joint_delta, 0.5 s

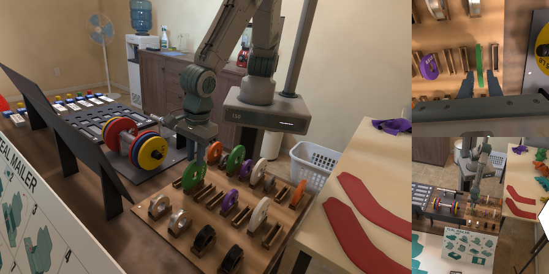R joints 4 39 -18 109 19 36 -7, 520 -148 108, -1 1 -100, -45 -89 0, 24. Torso joints 559. Base. Camera 1057 -20 471, -87 -16 -47, -22 97 7

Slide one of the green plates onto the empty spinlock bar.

R509521511500509477492500 B500500500
